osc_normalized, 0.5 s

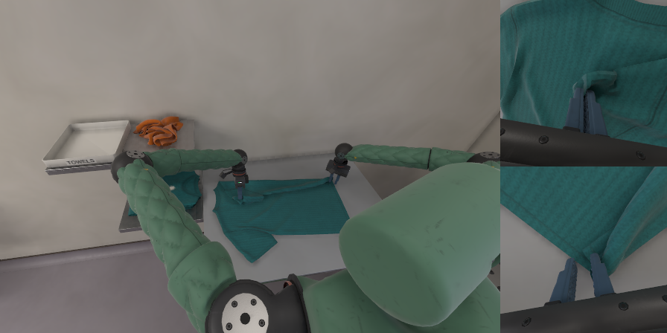R 810 -319 51, 0 0 -100, 60 80 0, 21. L 744 207 56, -35 0 -94, 94 3 -35, 3. Base. Camera -29 252 966, 73 -9 -67, -11 -99 2

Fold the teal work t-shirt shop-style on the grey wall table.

[0.099, -0.007, 0.134, 0.002, 0.002, -0.502, 0.32, 0.000, 0.000, 0.000, 0.000, 0.000, 0.000, 1.00, 0.000, 0.000, 0.000]
